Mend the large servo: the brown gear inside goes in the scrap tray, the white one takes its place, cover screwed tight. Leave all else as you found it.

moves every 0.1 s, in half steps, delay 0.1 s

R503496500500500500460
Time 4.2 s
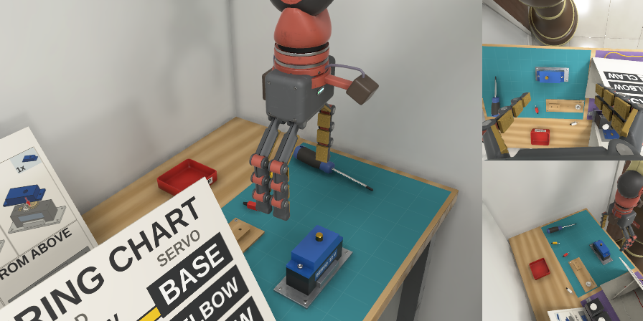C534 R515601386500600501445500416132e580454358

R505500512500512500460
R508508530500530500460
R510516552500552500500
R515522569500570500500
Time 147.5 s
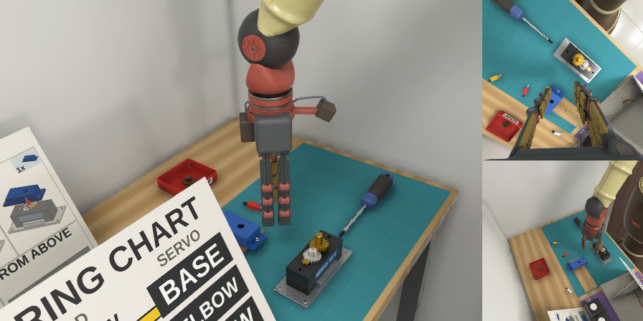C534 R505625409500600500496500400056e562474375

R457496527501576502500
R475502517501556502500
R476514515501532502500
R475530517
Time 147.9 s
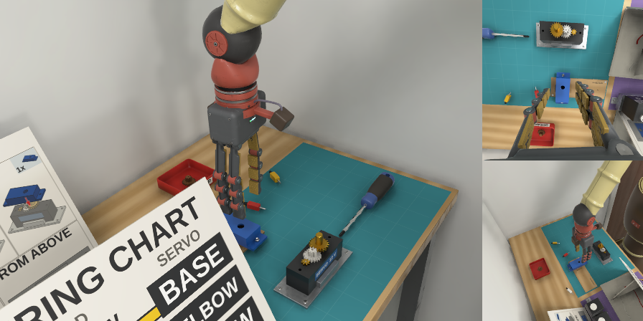C534 R494625415500600500443500418058e556479378

R484538512
R495534504
R503518500
hold
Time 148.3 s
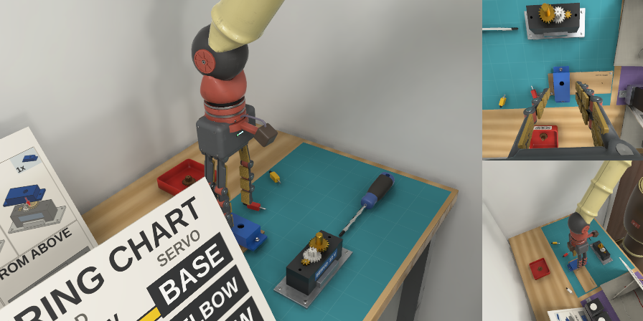C534 R490633417501600500439500421058e551486381

R504496499
hold
hold
hold
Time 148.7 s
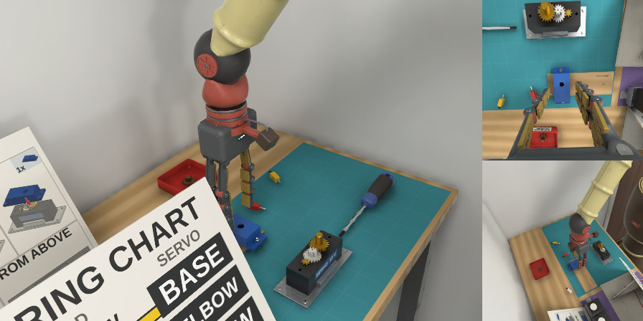C534 R490634417500600500439500421058e551486381

hold
hold
hold
R503516503500502500500
R505536506
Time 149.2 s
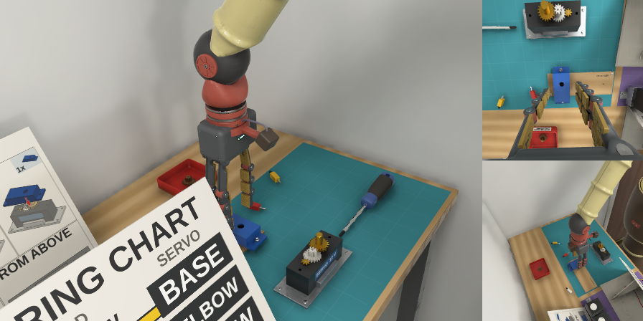C534 R490634417500600500439500421058e551486381

R505544506499502498500
R501534504
R503518500
R504502499500500503500
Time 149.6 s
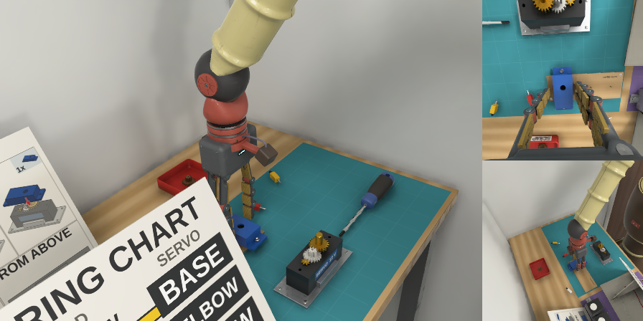C534 R490642418501600500438500422058e548492384

hold
R503496500500500500460
R503498500500500500460
R500498500500500500460
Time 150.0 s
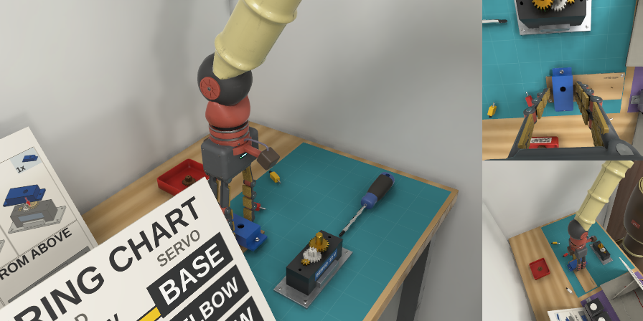C534 R491643418500600500438500422058e548492384

R503496500
hold
R503496500500500500460
R503498500500500500460
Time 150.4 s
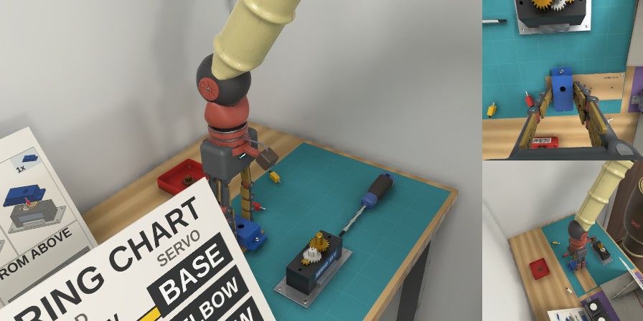C534 R490643418500600500438500422045e548492384

R503498500501500502490
R503498500501500502490
R503498500500500500490
hold
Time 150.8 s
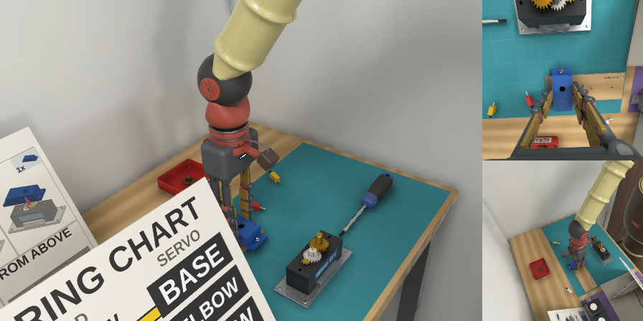C534 R491643418500600500438500422041e548492384

hold
hold
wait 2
R503490500
R503480500
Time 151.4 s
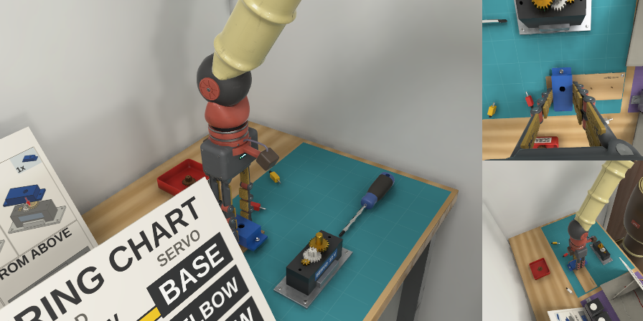C534 R490643418500600500438500422041e548492384

R501468502
R501460502
R501452502
R504444499
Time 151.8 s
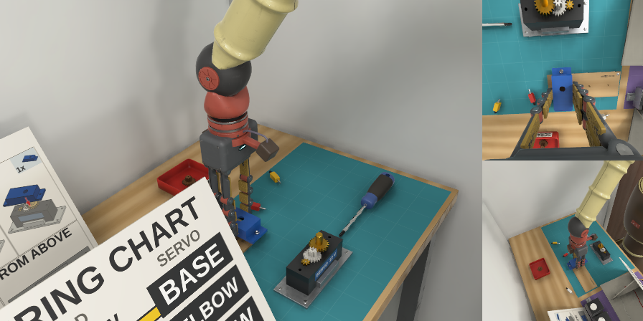C534 R490638418500600500438500422041e550489383

R515428490
R527420482500496500500
R530442482500478500500
R528476484499456498500
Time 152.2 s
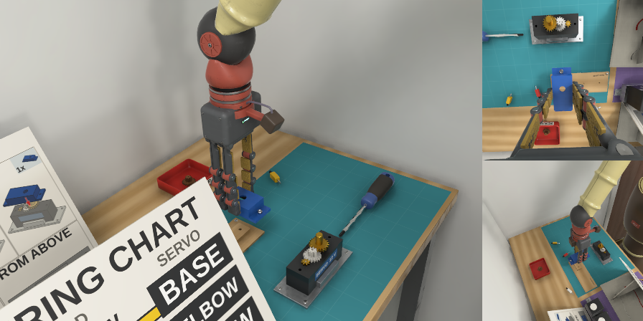C534 R493624416499600501439500421041e557478378

R536496477499432498500
R549498468497414500500
R564494458498404501500
R574494452500400500500
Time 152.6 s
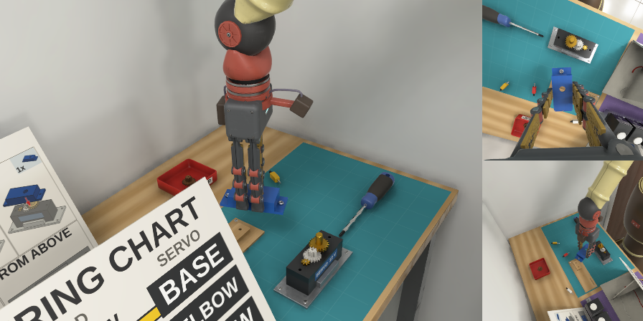C534 R501621411500600500482500402041e561473375

R572496451500402500500
R566498457499404498500
R548498469499416498500
R533500480499434498500
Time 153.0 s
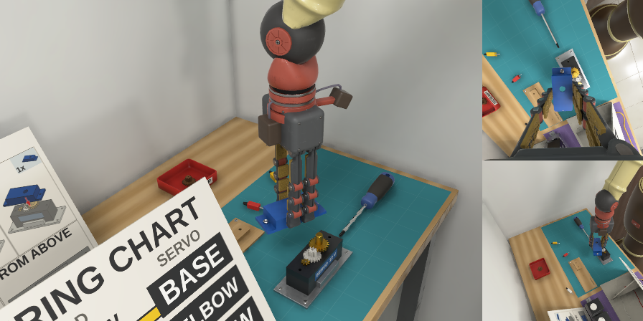C534 R516621401500600500553501415041e569467370

R527504482499460498500
R531510481500480500500
R522518486
R513522494
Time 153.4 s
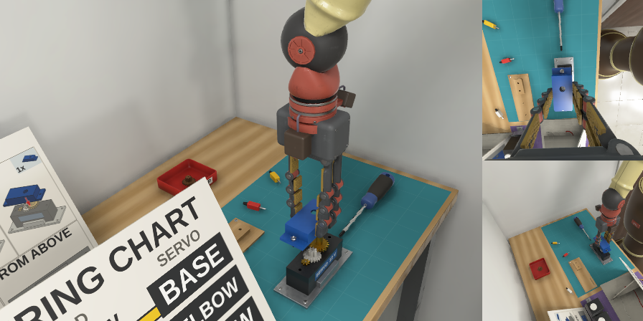C534 R522623396500600500578500438041e572466368

R504516499
hold
hold
hold
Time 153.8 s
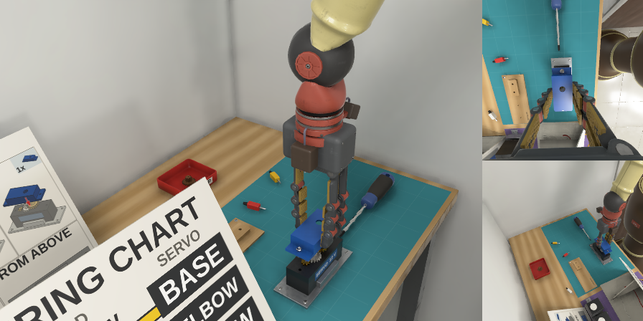C534 R523626395500600500579500438041e570467369

hold
hold
hold
hold
hold
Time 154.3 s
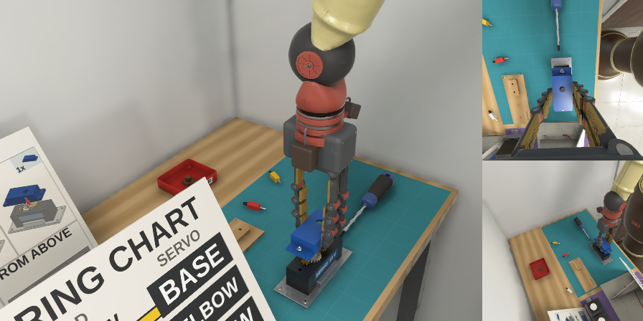C534 R523626395500600500579500438041e570467369

hold
R501498502
R501502502
R503504503
R504506502502498499500
R503508500
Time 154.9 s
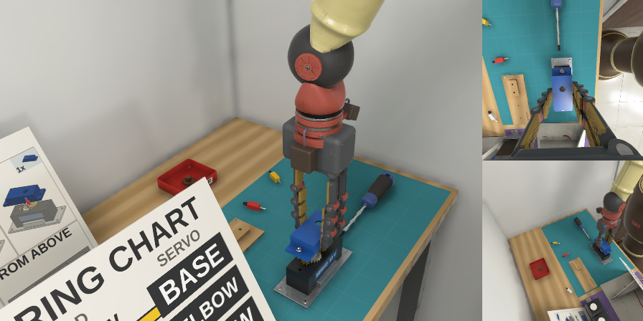C534 R523627396500600500579500438041e570468369

R502510499
R503508500
R503508500
R503508500
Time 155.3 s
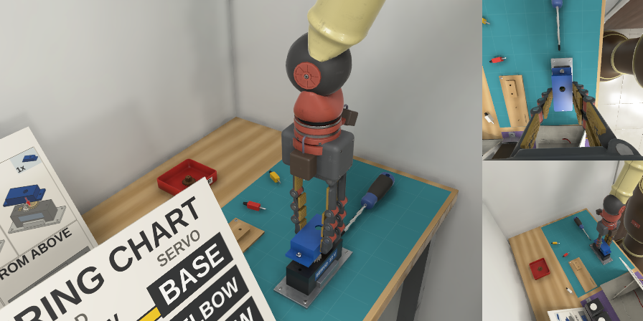C534 R523630396501600501579500439041e568470369

R503506500
R501506502
R503504500
R503504500
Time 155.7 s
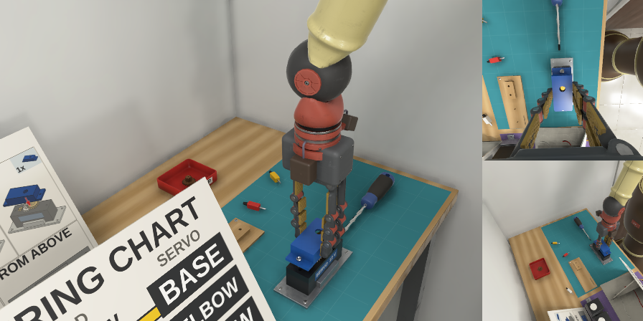C534 R523632396501600501579500439041e567471370

R503504500
R501506502
R501506502
R501504502
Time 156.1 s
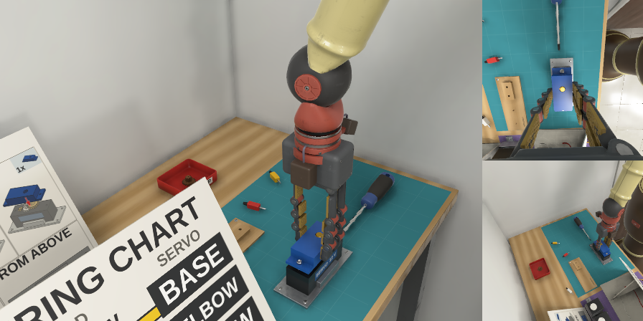C534 R523634396501600501579500439041e566472371

R501504502
R501502502
hold
hold
